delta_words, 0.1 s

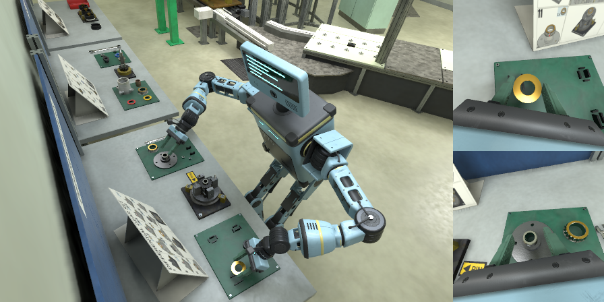R -263 1059 1104, -57 64 -52, -67 0 74, 60. L 100 1087 498, -63 76 -13, -19 0 98, 56. Base. Camera 1134, 3 69 72, 100 -5 0

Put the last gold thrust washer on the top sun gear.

R right 0 L left 19 up 16 away 45 cw 3 close 10 B500500500
